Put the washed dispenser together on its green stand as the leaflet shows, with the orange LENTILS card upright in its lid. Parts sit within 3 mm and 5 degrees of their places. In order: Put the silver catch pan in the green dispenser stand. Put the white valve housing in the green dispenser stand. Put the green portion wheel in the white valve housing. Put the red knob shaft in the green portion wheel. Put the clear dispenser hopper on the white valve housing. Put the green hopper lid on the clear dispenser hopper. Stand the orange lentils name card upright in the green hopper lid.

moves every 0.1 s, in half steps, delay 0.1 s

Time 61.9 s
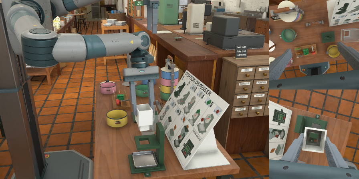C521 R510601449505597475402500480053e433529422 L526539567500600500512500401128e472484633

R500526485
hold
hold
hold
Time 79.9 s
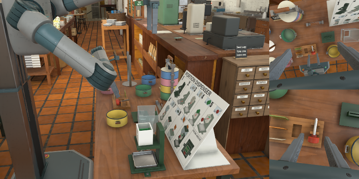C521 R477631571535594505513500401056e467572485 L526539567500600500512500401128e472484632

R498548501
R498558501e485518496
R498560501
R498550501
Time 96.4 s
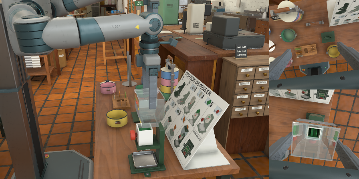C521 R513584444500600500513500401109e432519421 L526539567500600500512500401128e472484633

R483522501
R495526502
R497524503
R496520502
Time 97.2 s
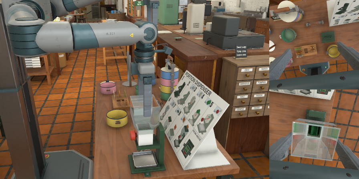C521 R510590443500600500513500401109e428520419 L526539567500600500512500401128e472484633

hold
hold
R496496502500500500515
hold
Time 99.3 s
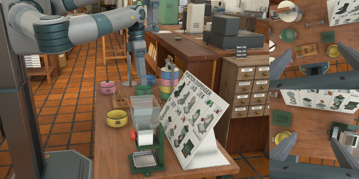C521 R510581490511599501512499401095e443520427 L526539567500600500512500401128e472484633

R495588618502500490500e557544551
R496596611502500490495
R496602605502498490500
R496606600502498490497
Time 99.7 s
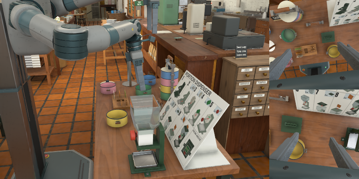C521 R510596509516599501512499401085e452527435 L526539567500600500512500401128e472484633

R497608597502498490500
R497610597502500490500
R497612597502500490500
R498612590502500490500e531574570
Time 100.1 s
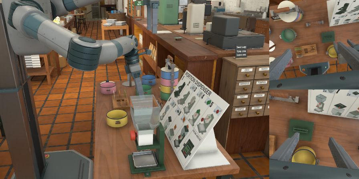C521 R510614525521598502513500401082e460539445 L526539567500600500512500401128e472484633

R497612578502500490500
R497600558
R496580535
R496550517
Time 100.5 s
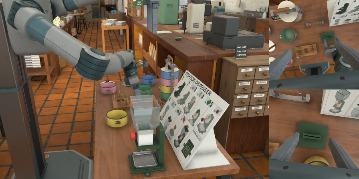C521 R510633537525597503512500401082e464551456 L526539567500600500512500401128e472484633

R498526505
hold
hold
hold
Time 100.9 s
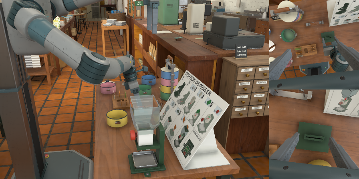C521 R510638538525597503512500401082e463555458 L526539567500600500512500401128e472484632

hold
hold
hold
R497498499
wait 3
R498506501
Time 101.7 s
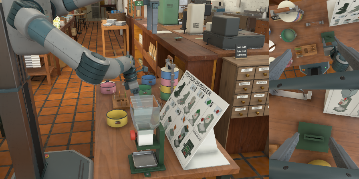C521 R510638538525597503512500401082e463555458 L526539567500600500512500401128e472484632

R498516501499500498500
R496532502
R496544500
R497542499
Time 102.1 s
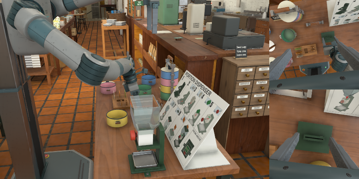C521 R510641538526597503513500401082e463556458 L526539567500600500512500401128e472484632

R498534501
R498520501
hold
hold
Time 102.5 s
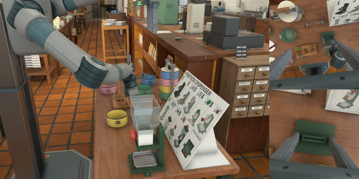C521 R510647538526597503512500401082e462560459 L526539567500600500512500401128e472484632

R498498501500500500460
R498498501500500500460
R498498501500500500460
R499498503500500500490
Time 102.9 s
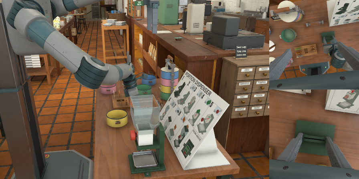C521 R510647538526597503512500401063e462560459 L526539567500600500512500401128e472484632

R499498503500500500490
R499498503500500500490
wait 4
R496482502
R497464499e508478494
R498436486
R499416468
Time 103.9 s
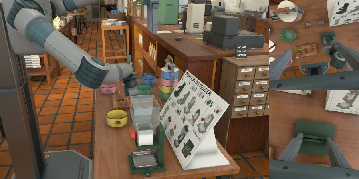C521 R510645538526597503513500401063e462559459 L526540567500600500512500401128e472484632

R496398447
R499384433
R497378425
R498376420e470420432
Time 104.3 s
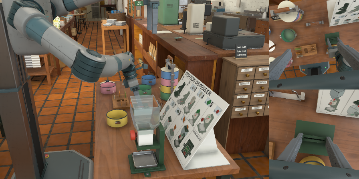C521 R510630530526596503512500401063e460550451 L526539567500600500512500401128e472484632

R498376420e467418434
R500374419
R498376420
R498378416
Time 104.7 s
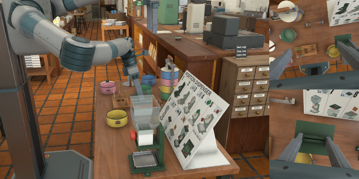C521 R510610517526596503513500401063e454536439 L526539567500600500512500401128e472484633

R498380411
R498384407
R499390402
R498398396
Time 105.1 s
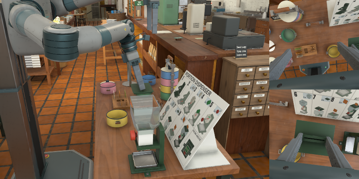C521 R510590502526596503513500401063e445526429 L526539567500600500512500401128e472484633

R498408387
R497420379
R498438370500500500500
R497454364
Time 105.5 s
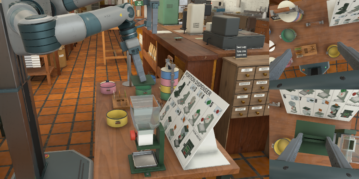C521 R510574483526597504513500401063e433518421 L526539567500600500512500401128e472484633

R499470358
R499484358
R498500366
R498516381
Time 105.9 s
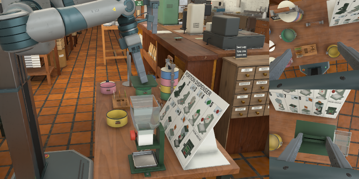C521 R510569460526597504513501401063e420515415 L526539567500600500512500401128e472484633

R499528418
R499534452
R498526481
hold
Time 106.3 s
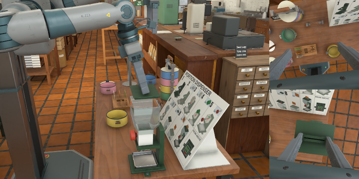C521 R510573444526597504513501401063e413515413 L526539567500600500512500401128e472484633

hold
hold
hold
R496506502500498500500
R496516502
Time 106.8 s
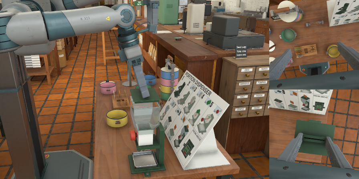C521 R511575443526597503513500401063e413515413 L526539567500600500512500401128e472484633

R496524502499498498500
R497526503
R497524503
R496520502
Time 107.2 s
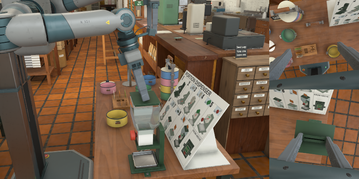C521 R510578443526596504514500401063e412516413 L526539567500600500512500401128e472484633

R496512502
hold
hold
hold
R499500503502500499513
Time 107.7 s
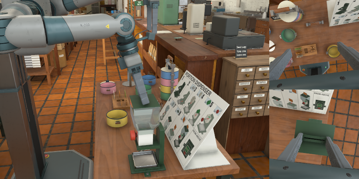C521 R510581443526596503514500401063e412516413 L526539567500600500512500401128e472484633

hold
hold
hold
R496490502
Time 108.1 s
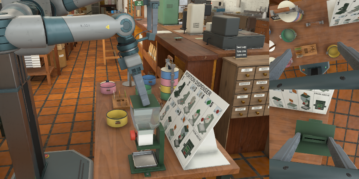C521 R510581443526596504514500401076e412516413 L526540567500600500512500401128e472484633

R496476502
R496458511500498500500
R493444525500494500497
R487444554498486501500e519492505
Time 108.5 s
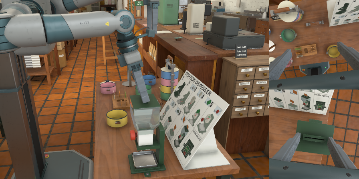C521 R510578444526596504514501401075e412516413 L526539567500600500512500401128e472484633

R480456589498476501493e529494507
R474470621498470501485e540498511
R472480639499464503500e548504514
R470490646501462502497e554506518
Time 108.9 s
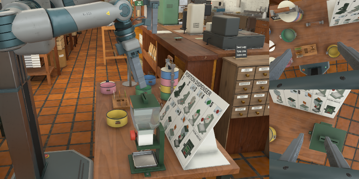C521 R507571458526596507527500404058e415515413 L526540567500600500512500401128e472484633

R468502647501460502500
R467514648501460502496
R466526646499460503500
R468534645499460503495
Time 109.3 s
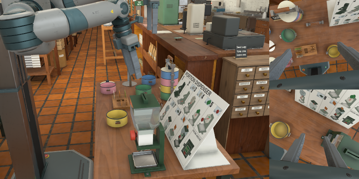C521 R503572483523597512548499412051e424516417 L526539567500600500512500401128e472484633

R469540643500460500500
R468546641500460500495e582526547
R467552639500460500500e585526554
R469554638500460500494e589532564
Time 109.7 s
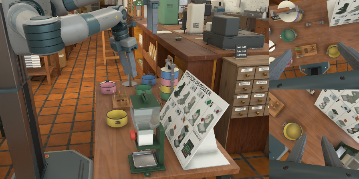C521 R498579506519597516567499426041e437520423 L526539567500600500512500401128e472484633

R468556636499462503500
R468558636499462503495
R470560636500462500500
R470560636500462500494
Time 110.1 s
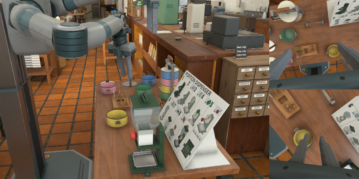C521 R493589528514597518582499442030e452526435 L526539567500600500512500401128e472484633

R467560634500462500500
R469560634500462500495e575548607
R467560634500460500500
R469560634500460500500
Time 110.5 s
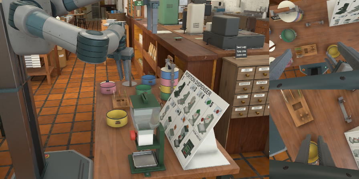C521 R488599550509597521592499462019e466534451 L526539567500600500512500401128e472484633

R469560634498462501500
R469560634498462501500
R468562632500462500500
R468560632500462500500
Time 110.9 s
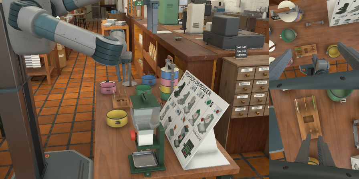C521 R484610572504598521599500483019e476542471 L526539567500600500512500401128e472484632

R468560632500462500500e529538631
R470564627499464498500
R473572612499468498500
R479574586499476498500
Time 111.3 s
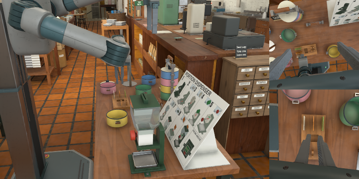C521 R479621594499598520600500505019e482549493 L526539567500600500512500401128e472484632

R486564552502486499500
R493546523502492499500
R497524508
hold
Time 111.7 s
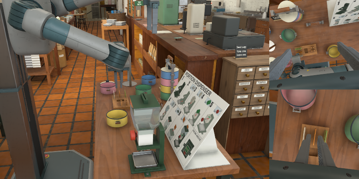C521 R477631603497598520599500514019e481556505 L526539567500600500512500401128e472484632

hold
hold
R500510500500502500500
R503522501
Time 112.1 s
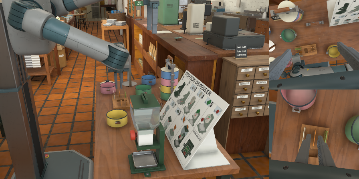C521 R477632603497598521599500514019e481557505 L526539567500600500512500401128e472484632

R503540501
R501552502
R500552500
R498542501
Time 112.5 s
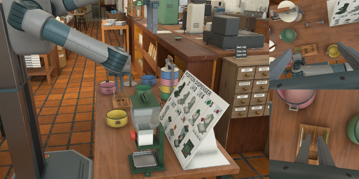C521 R478639603497598521599500513019e479560505 L526539567500600500512500401128e472484632

R498526501
hold
hold
R498498501499502498481
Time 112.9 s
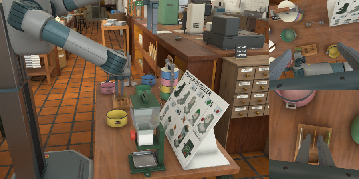C521 R478643603497598521599500513019e478563505 L526539567500600500512500401128e472484632

hold
R498498501
R498498501500500500500
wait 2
R498484501
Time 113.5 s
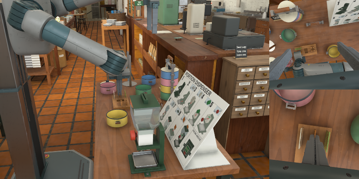C521 R478643603498598521599500513001e478563506 L526539567500600500512500401128e472484632

R499466498
R501442487
R504424470e519452468
R510410443
